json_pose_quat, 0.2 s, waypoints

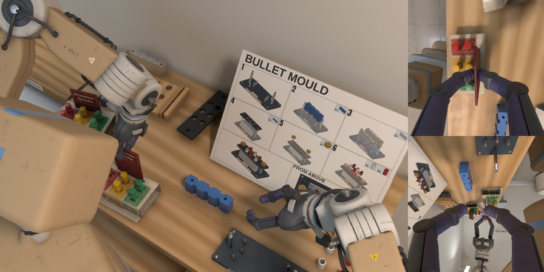R 380 -142 174, -6 74 -67, -100 -7 0, 24, tips 0 -21 146, 0 20 147. L 300 191 137, -14 25 -96, 97 25 -8, 0, tips 0 8 145, 0 -6 146. Base. Camera -34 -427 1009, 44 46 -77, 70 -71 -3
{"right": {"position": [0.380, -0.142, 0.174], "rotation": [0.274, -0.670, 0.623, 0.296], "gripper": 0.024, "thumb": [0.000, -0.021, 0.146], "index": [0.000, 0.020, 0.147]}, "left": {"position": [0.300, 0.191, 0.137], "rotation": [0.134, -0.610, -0.779, -0.056], "gripper": 0.000, "thumb": [0.000, 0.008, 0.145], "index": [0.000, -0.006, 0.146]}, "base": [0.000, 0.000, 0.000]}

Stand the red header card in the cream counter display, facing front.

{"right": {"position": [0.380, -0.141, 0.174]}, "left": {"position": [0.300, 0.191, 0.127], "rotation": [0.129, -0.610, -0.779, -0.059], "thumb": [0.000, -0.008, 0.138], "index": [0.000, 0.017, 0.133]}, "base": [0.000, 0.000, -0.001]}
